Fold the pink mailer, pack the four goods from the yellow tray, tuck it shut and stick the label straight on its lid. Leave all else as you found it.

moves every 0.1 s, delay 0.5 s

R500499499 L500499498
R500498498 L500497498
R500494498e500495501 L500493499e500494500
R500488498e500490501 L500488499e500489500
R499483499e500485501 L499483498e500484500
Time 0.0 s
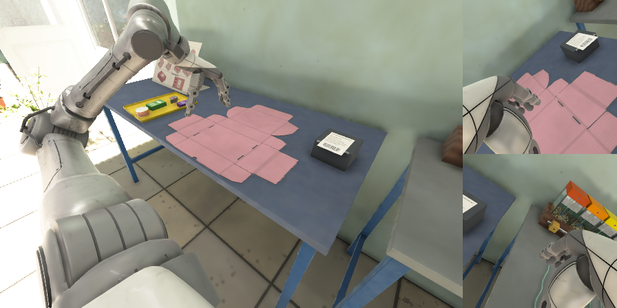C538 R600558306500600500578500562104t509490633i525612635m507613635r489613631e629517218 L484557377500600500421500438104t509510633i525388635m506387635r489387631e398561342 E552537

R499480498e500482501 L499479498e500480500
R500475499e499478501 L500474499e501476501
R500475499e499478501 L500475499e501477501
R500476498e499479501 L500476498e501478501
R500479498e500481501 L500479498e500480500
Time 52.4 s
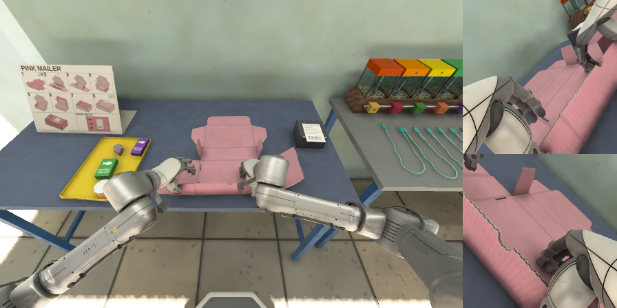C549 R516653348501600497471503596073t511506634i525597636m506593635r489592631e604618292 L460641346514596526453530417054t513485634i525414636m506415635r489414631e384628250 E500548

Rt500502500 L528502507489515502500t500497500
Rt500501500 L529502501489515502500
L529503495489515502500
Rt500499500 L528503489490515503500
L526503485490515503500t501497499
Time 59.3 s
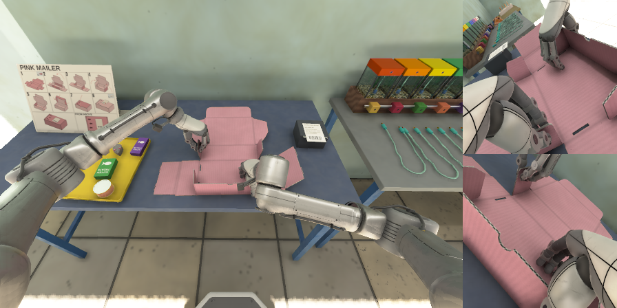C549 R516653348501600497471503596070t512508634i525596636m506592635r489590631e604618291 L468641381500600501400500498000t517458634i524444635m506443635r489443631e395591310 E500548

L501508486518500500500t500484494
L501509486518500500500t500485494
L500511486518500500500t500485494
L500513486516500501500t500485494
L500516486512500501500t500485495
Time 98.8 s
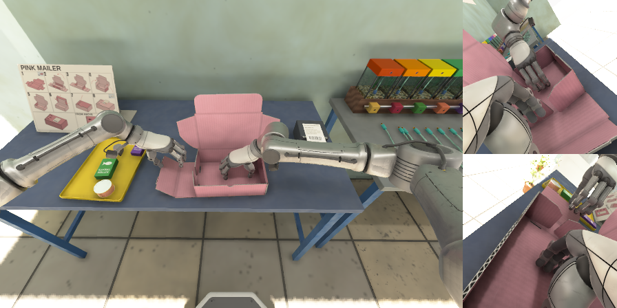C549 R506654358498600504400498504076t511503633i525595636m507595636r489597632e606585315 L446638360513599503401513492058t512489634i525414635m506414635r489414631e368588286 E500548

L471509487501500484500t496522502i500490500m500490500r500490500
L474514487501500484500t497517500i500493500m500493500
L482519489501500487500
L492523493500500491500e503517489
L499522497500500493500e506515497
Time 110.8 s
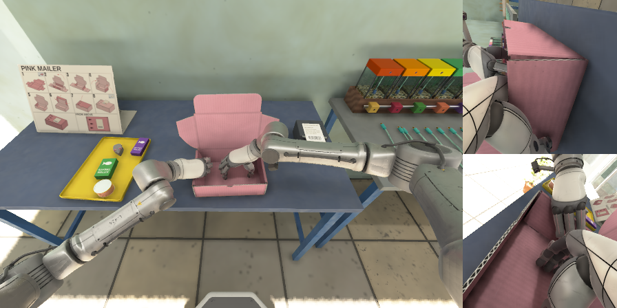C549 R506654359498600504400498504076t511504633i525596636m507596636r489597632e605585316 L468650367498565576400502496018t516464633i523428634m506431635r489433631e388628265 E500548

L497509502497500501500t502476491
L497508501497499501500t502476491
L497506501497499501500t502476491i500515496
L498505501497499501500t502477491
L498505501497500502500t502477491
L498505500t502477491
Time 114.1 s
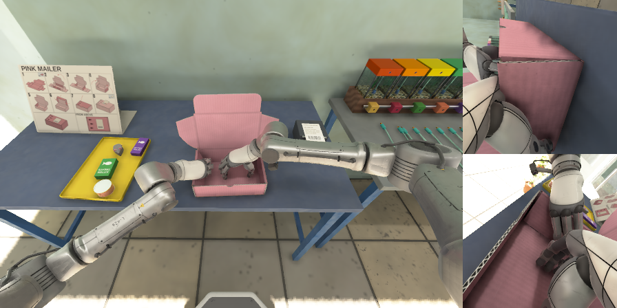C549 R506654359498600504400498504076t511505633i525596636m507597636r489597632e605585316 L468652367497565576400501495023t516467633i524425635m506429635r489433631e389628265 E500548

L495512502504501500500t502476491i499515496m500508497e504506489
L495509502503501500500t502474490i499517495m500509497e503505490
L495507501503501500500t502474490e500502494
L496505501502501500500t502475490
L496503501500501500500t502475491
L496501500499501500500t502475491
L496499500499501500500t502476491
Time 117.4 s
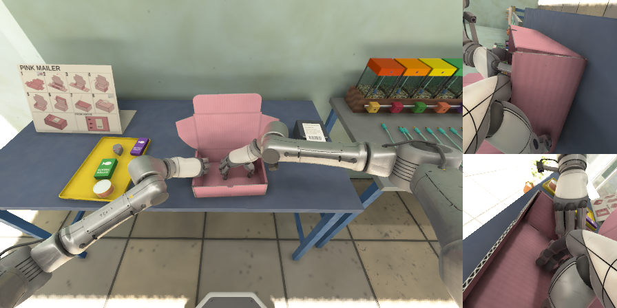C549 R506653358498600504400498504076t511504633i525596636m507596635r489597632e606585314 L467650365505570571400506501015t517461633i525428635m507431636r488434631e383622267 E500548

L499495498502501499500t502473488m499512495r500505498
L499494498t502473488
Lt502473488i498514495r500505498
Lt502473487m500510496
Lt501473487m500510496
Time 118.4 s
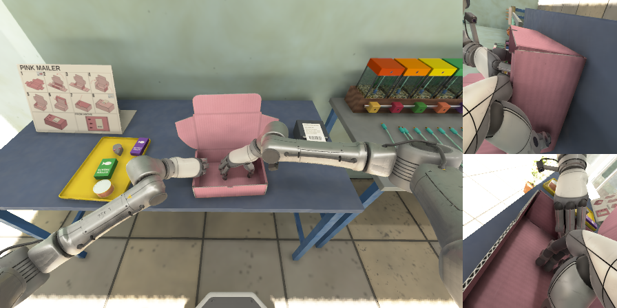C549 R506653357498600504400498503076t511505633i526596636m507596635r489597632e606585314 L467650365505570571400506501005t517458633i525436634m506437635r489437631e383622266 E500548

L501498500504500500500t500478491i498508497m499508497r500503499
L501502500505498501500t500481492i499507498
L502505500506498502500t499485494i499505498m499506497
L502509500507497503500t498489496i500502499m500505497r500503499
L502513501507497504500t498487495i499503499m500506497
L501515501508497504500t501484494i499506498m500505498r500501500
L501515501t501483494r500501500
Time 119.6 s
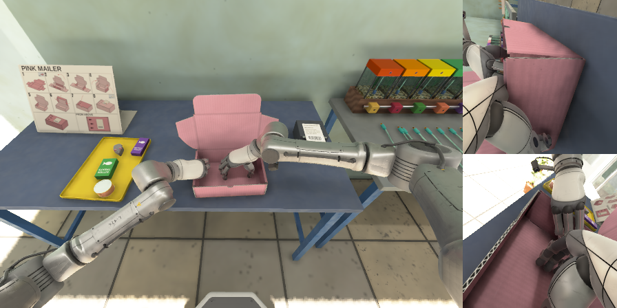C549 R506654359498600504400498503076t511505633i526596636m507596635r489597632e605585316 L467651366496566575400501494006t517460633i524438634m507438635r489438631e389628264 E500548

L499510501504501500500t503470486i499512495r500503499
L499508501503501499500t503469486i499512495m499509496
L498506501502502499500t503470486
L498504500501502499500t503470486m500508496r500503499
L498502500500502498500t503470486
L498500500500502498500t503470486i498512495
L498498499499502498500t503471486
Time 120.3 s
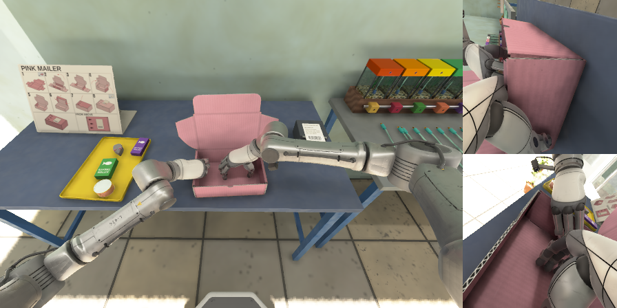C549 R506654359498600504400498503076t511505633i526596636m507596635r489597632e605585316 L467651366496567574400500494005t517460633i524439633m506439635r489439631e389628264 E500548

L499498499t503471487m500509496
Lt503472487
Lt503472487i499514494
Lt503472487m500510495
Lt502475489i499512496m499509496
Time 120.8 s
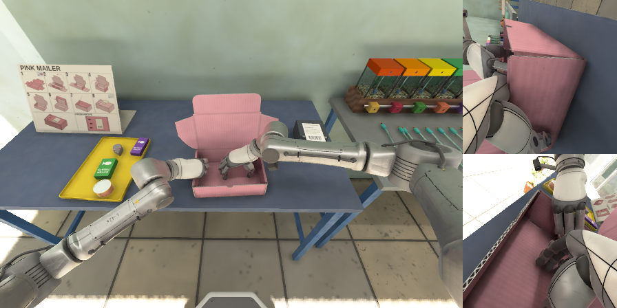C549 R506653358498600504400498503076t511505633i526596636m507597635r489597632e605585315 L467651365497569572400501495004t517458633i524439634m506438635r489438631e387626265 E500548

L500503500503500500500t502480491i498509496m499508496r500503499
L500507500506499501500t501483493i498507497m499507497
L500511501507498501500t501485494m500506497
L500514501507499502500t501487496i499506498m500506498
L499515501506499502500t501487496i499504499m500504499r500502499
L499514501506500501500t501487496i499503499
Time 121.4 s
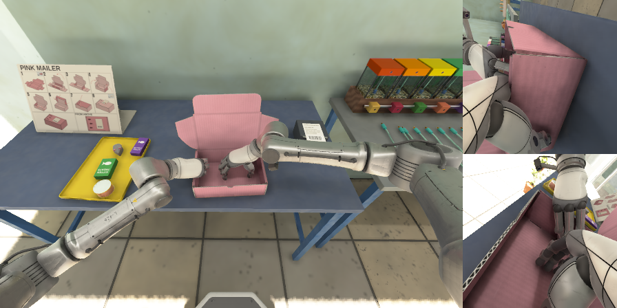C549 R506653358498600504400498503076t511505633i526596636m507597635r489597632e606585315 L467650365499570572400502496004t517458633i525438634m507438635r489438631e386625265 E500548

Lt501488496r500501500
Lt501488496i500502499
Lt501491497m500502498
L499512502505501500500t500497499i500501500m500501500r500500499
L499511501504501500500t500501500i499500500m500499500
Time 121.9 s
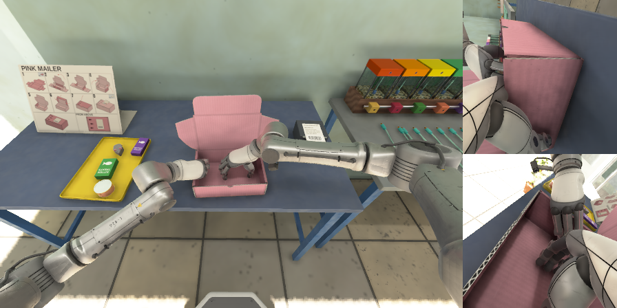C549 R506654358498600504400498503076t511505633i526596636m507597635r489597632e605585316 L467651366495566575400500494005t517460634i524439634m506438635r489438631e389629264 E500548

L499508501502500500500i500499500r500499500
L499505501501500500500m500499500r500498500
L499502500500501500500t500501500i500498500m500498500
L499499500498501500500t500503500i500497500m500497500r500496500
L500493500497500500500t499508500i500492501m500492500r500493501
L501487498497500499500t498510500i501488501m500489500r500489501
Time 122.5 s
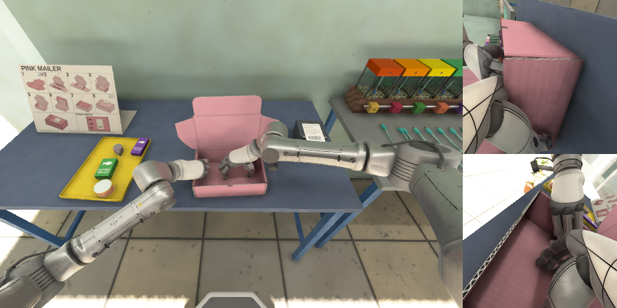C549 R506654359498600504400498503076t511505633i526596636m507597635r489597632e605585316 L467651366496567574400500494007t517461634i524438634m506438635r489438630e389628264 E500548

L501480496497501499500t498512500i501486501m500488500r500488500e495492508
L499474494497502499500t498512500i500486501m500488500r500488500e492488509
L497468492498505497500t498512500i500487501m500489500r500489500
L495466490500508494500i500492500m500492500r500492500
L491469492501512491500i500497500
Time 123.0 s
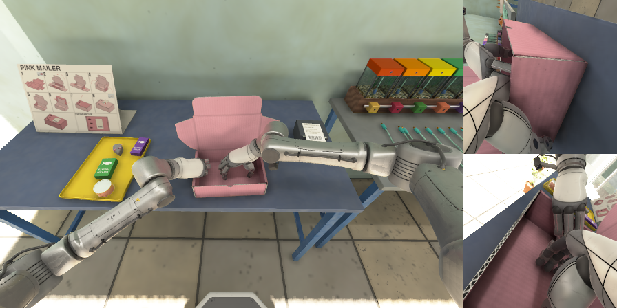C549 R506653358498600504400498503076t511505633i526596636m507596635r489597632e606585315 L467651365496572569400500494015t516465634i524434634m506434635r489433631e388626267 E500548

L488475495501515490500i500501500
L484480500501516489500e463453504
L482485504500516489500e469452507
L481487507500516489500e480461509
L481487508500516489500e492480507
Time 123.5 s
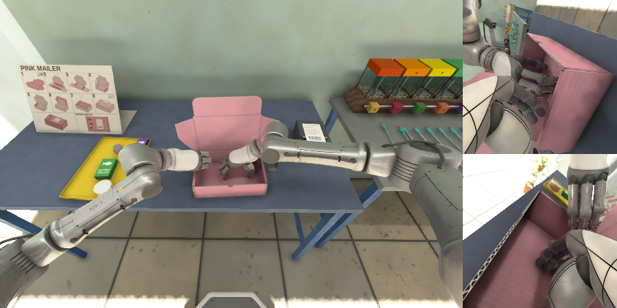C549 R506654358498600504400498503076t511505633i526596636m507596635r489597632e606585315 L466637361504574567400504501052t513482634i525413636m506416635r489415631e380618270 E500548

L482487507499517489500
L483486509499517489500
L485487514500517488500
L487490520500516488500
L492492526499515489500
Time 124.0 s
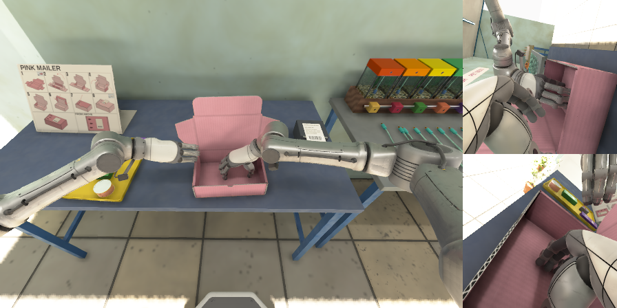C549 R506653358498600504400498503076t511504633i526596636m507596635r489597632e606585315 L460626361536569563407522529054t513484634i525414636m506414635r489414631e364596271 E500548

L498494529498514490500
L510496523499510493500
L519498515500506496500
L520499507
L515499503e507499508
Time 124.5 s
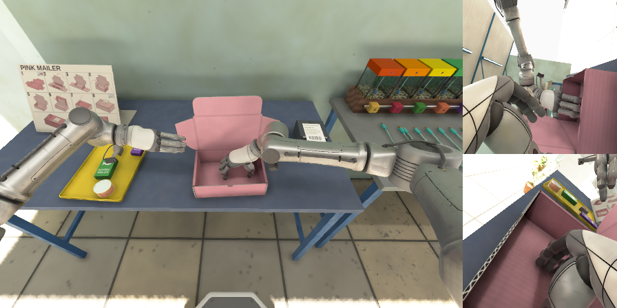C549 R506653358498600504400498503076t511504633i526596636m507596635r489597632e606585315 L452619366566558547426540554054t513484634i525414636m506414635r489414631e370599278 E500548

L508500500
hold
hold
hold
hold
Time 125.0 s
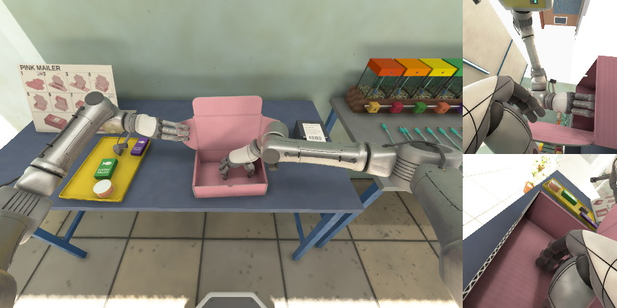C549 R506653358498600504400498503076t511504633i526596636m507596635r489597632e606585314 L457617375579550535441548564054t513484634i525414636m506414635r489414631e382601293 E500548

L502500493
L504499485
L505499478
L507500474
L512500473e490504484
L518500476
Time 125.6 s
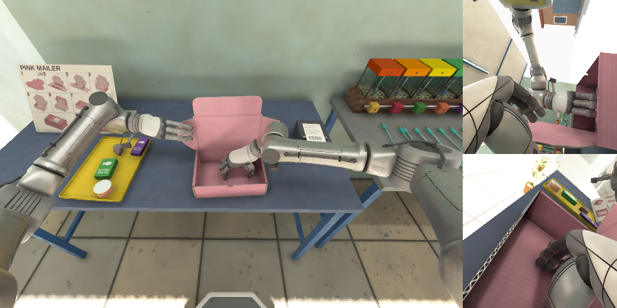C549 R506654358498600504400498503076t511504633i526596636m507596635r489597632e606585314 L459617375579551535440548564054t513484634i525414636m506414635r489414631e383601294 E500548

L524499483t501495500
L528498490t501493500
L531497499t501491500
L530497507t502490500
L525498511t502490500e516500519
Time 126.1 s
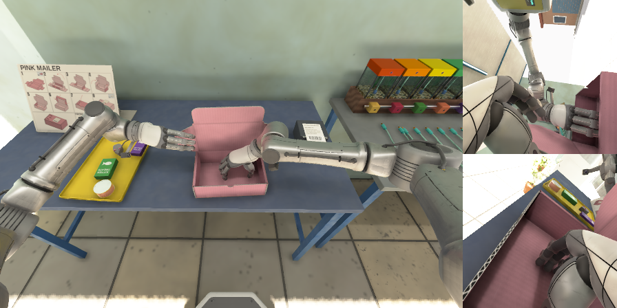C549 R506654358498600504400498503076t511504633i526596636m507596635r489597632e606585314 L463617363578551536440548564058t512489634i525414636m506414635r489414631e377603285 E500548

L519499511t502490500
L510499507
R503509499t500506501i499496500m499496500r500491500 L501500501499500501500
R503503499t501518500i499490500m499493499 L492500494497497503500t500500499
R503493499t502532497i498482499m499489499 L485500489495494506500t500502500
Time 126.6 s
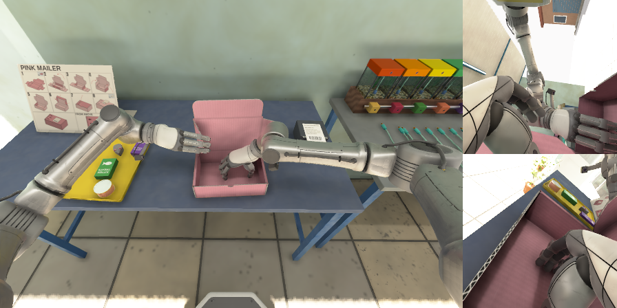C549 R506654358498600504400498504076t511504633i526596636m507596635r489597632e606585315 L476616361578551535440548564055t513486634i525414636m506414635r489414631e380606286 E500548

R502475499t503542493i498476498m500488498 L480499486493491509500t499504500
R501458498501500501500t503535490i499477496m500485498r500496500 L480498484491489510500t499504500
R506454498500501504500t497486503i501504501m500497501r500495500 L483497485491488510500t499504500
R509465499500502506500t495475506i501511502m500502502 L488498489493490509500
R507484500 L495499495496495505500e490486498
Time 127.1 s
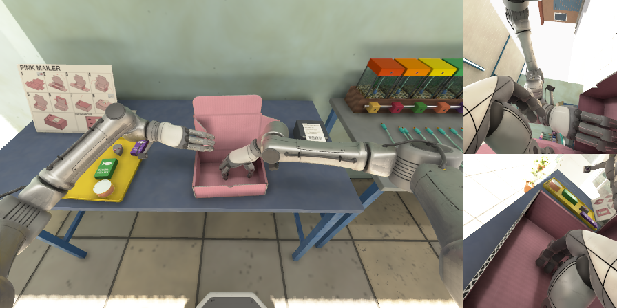C549 R506653357499600503400499504064t512512634i525592636m506591635r489589632e606585314 L477616362576555536437548561047t514478634i525414636m506414635r489414631e381605288 E500548

Le498495502
hold
hold
hold
R502495498498500500500 L500498498499499501500
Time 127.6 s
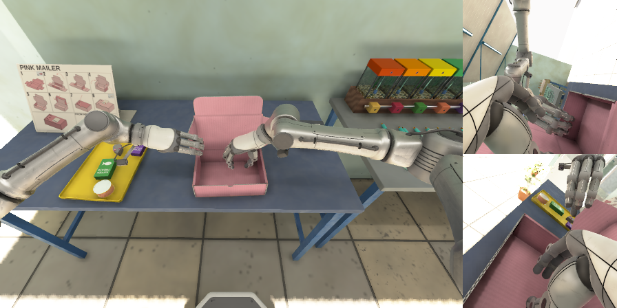C549 R509635357494600504400493505041t514524634i525581636m506582635r489584632e612577314 L468616356558571540419543541053t513483634i525414636m506414635r489414631e367593280 E500548

R506490499496501502500 L500498497497498503500t500502500i500499500m500499500r500498500
R514484501497503508500 L503500495494494506500t499505500i500495500m500495500r500495500
R522480501499505515500 L507502494492489509500t499509500i500492500m500492500r500492500
R527477500500506518500 L514504493490487510500t498509500i500491500m500491500r500491500
R528477500500506519500 L520505493489487509500
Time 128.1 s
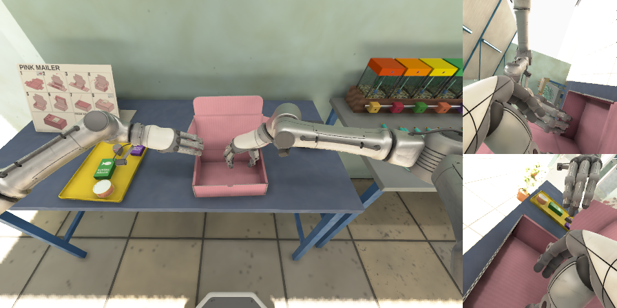C549 R509635357493600503400493506048t513519634i525583636m506583635r489584632e613576313 L467616355558572539419543540053t513484634i525414636m506414635r489414631e366592279 E500548

R528478501499506519500 L523506494489487508500
R527479502499506519500 L524507495489487508500
R526479502499506518500 L523507495489487509500
R526479501499506518500 L523507495489487509500
R525478501499506519500 L523508496489486508500
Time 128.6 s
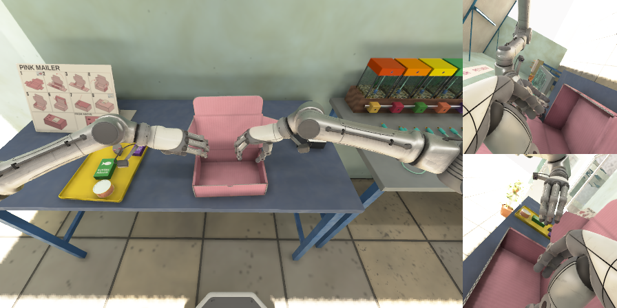C549 R517625358473596501405473513048t513519634i525583636m506583635r489584632e623575305 L470618353541584536409536520071t512493634i525406636m506405635r489405631e364583282 E500548

R524479502499507519500 L522511497489486508500
R519482506497508517500 L519521500490486507500
R513485511495509515500e499517489 L517530503491485506500
R505487515493510514500e496513496 L515538506491484505500
R501488518491511513500e495508501 L513542507491484504500
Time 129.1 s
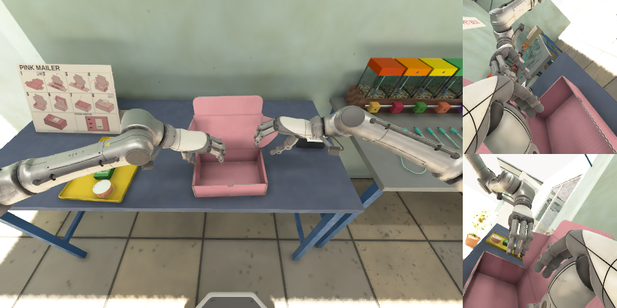C549 R530613359443582505421443523048t513519634i525583636m506583635r489584632e635580289 L481623351519595524403522492074t511494634i525404636m506404635r489403631e371585292 E500548

R499488519490512512500 L511540506492485503500
R499488519490512512500 L509535504494488502500
R499487519490512512500 L505526502497493502500
R498486519490512512500 L502518501499497501500
R498486519491512511500 L500513500500499500500
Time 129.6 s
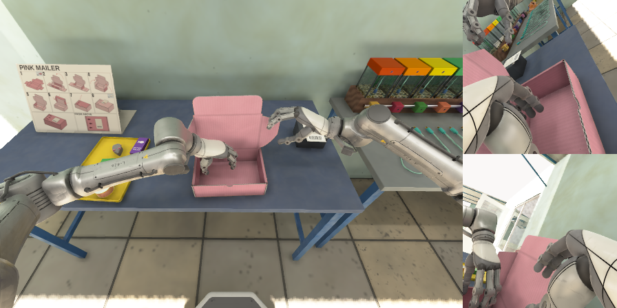C549 R536604365423563510445427540048t513519634i525583636m506583635r489584632e637590279 L490638352504600508408506462074t511494634i525404636m506404635r489403631e386598299 E500548

R498487518492511510500 L499511499
R498490513493508508500 L498507499
R498494508495506506500 L498508498i500499500
R499497505 L498508499m500499501
hold
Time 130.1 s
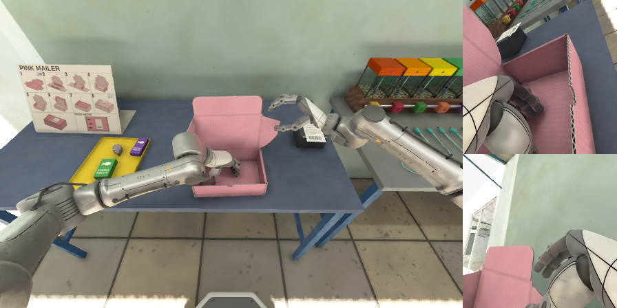C549 R536597376414548517473428563048t513519634i525583636m506583635r489584632e635590281 L494653354499600500414500449074t511494634i525404636m506404635r489403631e396608298 E500548

hold
hold
R494499499 Li500498500m500498501
R488499498501500499500t500501500i500499500m500499500r500499500
R478499498503500499500
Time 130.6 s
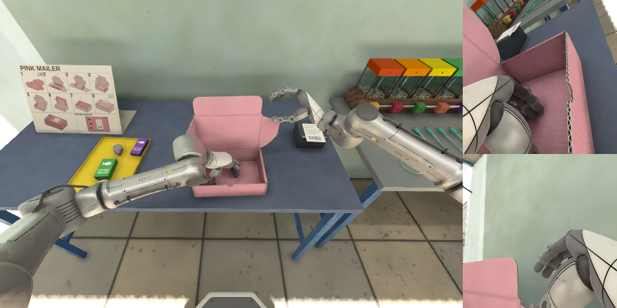C549 R536594383411540523488432572048t513519634i525583636m506583635r489584632e635587284 L494654354500600501414501448074t511494634i525404636m506404635r489403631e396609298 E500548

R472500498505499499500t500502500i500498500m500498500r500498500 Lm500497501
R473500498507497498500t500504500m500499500r500498500
R479499499510496497500t501509498i500496499m500498499
R487499499513494496500t500500499i500499500m500499500 Lt500501500i500497499
R494500498515493496500t500498500
R499500498516493496500 Lm500497501
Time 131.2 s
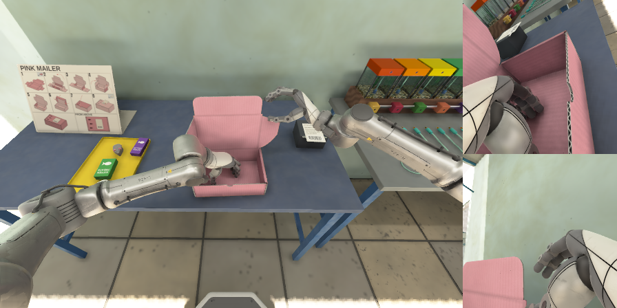C549 R531593382412540524488430571047t513520634i525582636m506582635r489583632e634586287 L494654355500600501414501448074t511494634i525404636m506404635r489403631e396609298 E500548

R501500498517493496500 Li500501500
R501500497517492495500t500499500e477525500 Li500502501m500496502
R501500496516492496500 Lt500500501
R501500496517493496500 Lm500496502
R501500496517493495500t500498500i501500500m500501500r500501500
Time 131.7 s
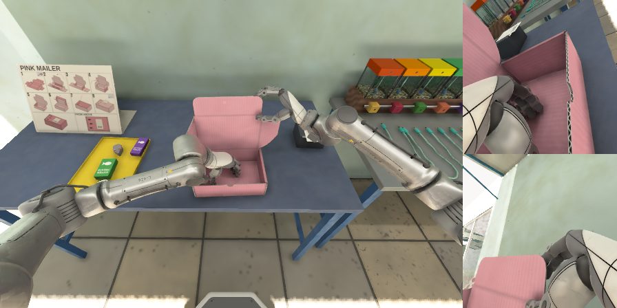C549 R522593382412540524478419554041t514523633i525580635m506581635r489581632e625600288 L494654354500600501414501448075t511495634i525402635m506404635r489403631e396609298 E500548

R501500496517492495500 Lt500501500m500495501
R501500497518492495500 Lt500502500m500497501
R501502497518492495500e490499511 Lt500496500i500503500m500501500
R501503496518492495500t499497501i502500500 Lt500491500i500506500m500503500
R501504496518492495500i502499499 Lt500489500i500506500
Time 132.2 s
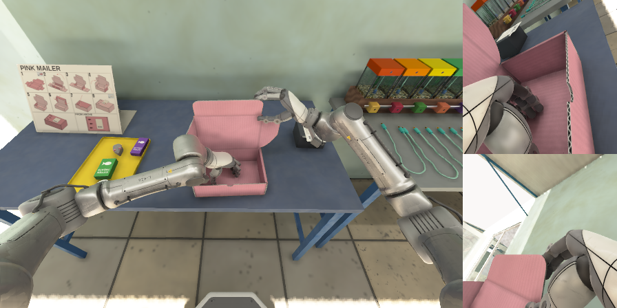C549 R523593380412540524466409524043t514521634i524581636m506580635r489581632e614613288 L494654355500600501414501448074t511494634i525403636m507404635r489403631e396609298 E500548

R500505496518492494500t499497501i502497500m500499500r500499500 Lt500491500
R500506496518492494500 Lt500493500i500504500m500502500
R500507496518492495500t499494501i501496500 Lt500495500i500502500m500501500
R499510497518491495500t499492501i501495499 Lt500497500i500501500
R498513497516492495500t499496501i501497499m500498500r500497500 Lt500498500i500500501m500500501
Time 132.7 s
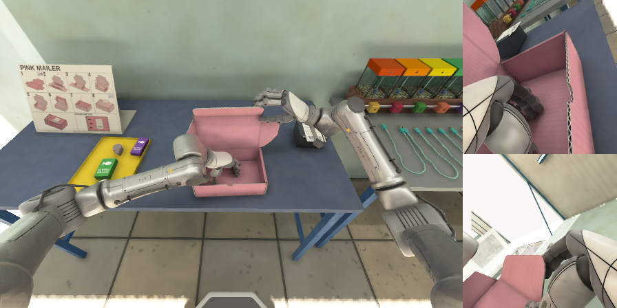C549 R523595377411540524457410491043t514523634i524583636m506581635r489582632e608614291 L494653355500600501414500448073t511494634i525404636m507404635r489403631e396609299 E500548

R498516498513493495500t500500501i501498500m500495500r500494500e495495509 Lt500499500
R498517499509495496500i501500500m500495500e496496507 Li500499500m500499500
R498518501505497498500t500498500m501500500e495499504 Lt499500500m500499500
R497519502t500509497i500491499m500498499
R497515501t501518494i499485498m500494498
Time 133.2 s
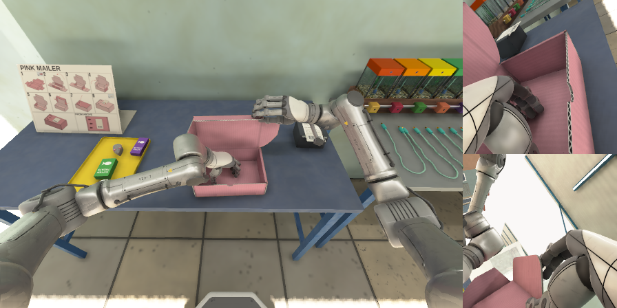C549 R523598375411539525454422458039t515527634i524583636m506581635r489581632e603613296 L494653355500600501414500448071t512492634i525406635m507405635r489403631e396609299 E500548

R497509501t500511497i499490499m500494499
Rt499501500i500496499m500495499r500497499 Lt500501500
Rt497491503i501501500m500498500r500498499
Rt497484504i501497501m500497501 Li500498500
hold
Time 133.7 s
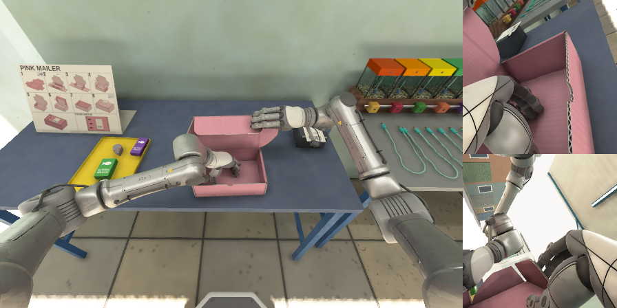C549 R523606375411539524454431444033t516532633i525584636m506580636r489575632e601613298 L494653355500600501414500448071t511493634i525406635m507405635r489403631e396609299 E500548

Ri500495500m501496500
R499500500500500500500i500496500 L500500500500500500500
Ri500496500m501496499
Rm500496499
hold
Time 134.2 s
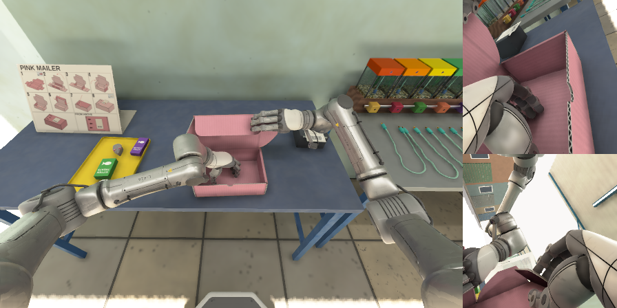C549 R522608375411539524454431444025t516535633i525577635m506576635r489575631e600614298 L494653355500600501414500448071t511493634i525406635m507405635r489403631e396609299 E500548

Ri500497499
L498501499
R500501500499501498500 L497505498
Ri500498499m499497499 L496508498499500500500
L496509498
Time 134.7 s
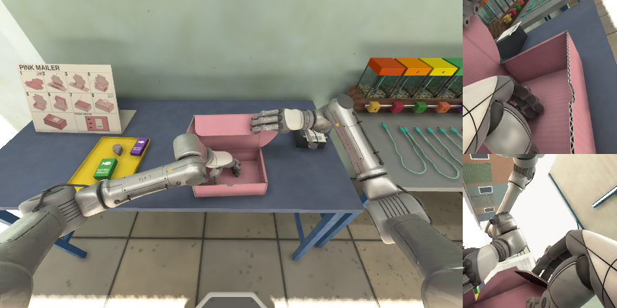C549 R522607374411539524455431443031t515527634i525574636m507575636r489574631e600614297 L494653354500600501414500448073t511494634i525404635m507405635r489403631e396609298 E500548

R499501501500500499500
hold
Rm500497498
R501500500t500498500i500500499m501499498r500503500
R505497499t499495500i500505500m501504499r500506500
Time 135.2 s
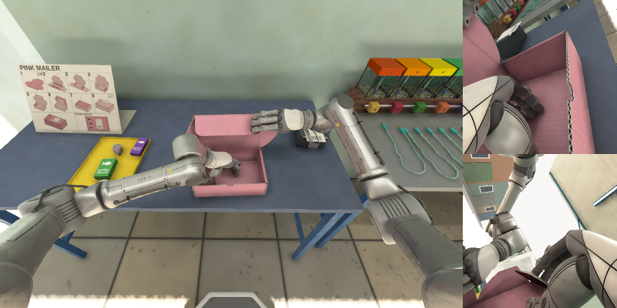C549 R522608374412540524454431444030t515527634i525573636m507574636r489574631e601614297 L494653354500600501414500448073t512492634i525404635m507403635r489403631e396609298 E500548

R511494498t499492500i499509500m501509500r500509500
R518490496t498491500i499512500m500512500r500510500
R521487496500500499500i499509499m500509500
R520485497501499498500m500504501
R517483499504498496500
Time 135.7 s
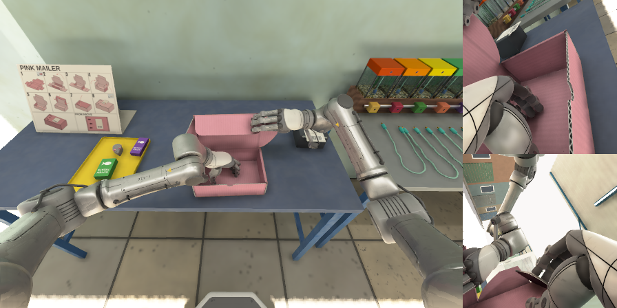C549 R522608374412540524453432444031t515527634i525574635m506574635r489574631e601614298 L494653355500600500414500448073t512492634i525403635m507403635r489403631e396609298 E500548

R513480503508497492500i500498500
R509479507510496489500i501497501
R507484512509496489500i501497501
R505495515507497491500
R502513516504498495500i500498500
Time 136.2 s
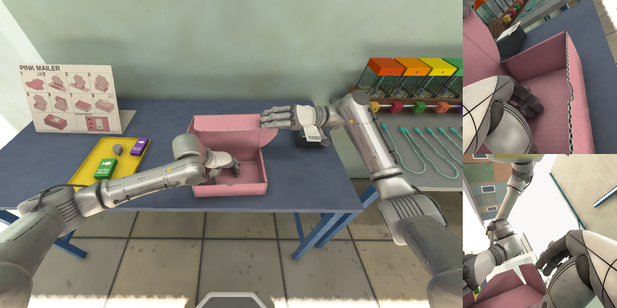C549 R531603373412541524452433443055t513517634i524590635m507586635r489586631e606611296 L494653355500600500414500448073t512492634i525404635m507403635r489403631e396609298 E500548

R499529513i500499500e489499509
R497539506e490507502
R497540500
R496534498
R497524498
